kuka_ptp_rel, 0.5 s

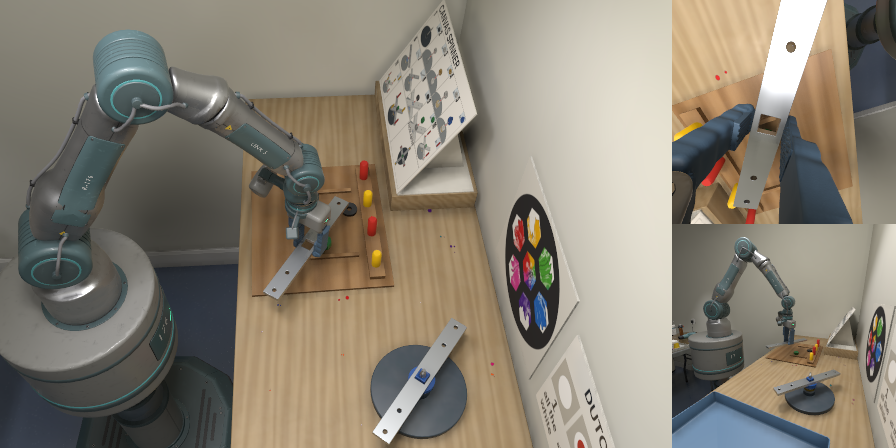R joints -17 28 117 5 37 -47, 473 148 115, -5 4 -100, -86 51 7, 37. Torso joints 263. Base. Camera 547 -657 1260, 0 60 -80, 100 0 0

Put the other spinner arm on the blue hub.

PTP_REL {A1 13.03, A2 3.63, A3 -13.03, A4 0.40, A5 8.72, A6 21.21}
GRIP(0.0)
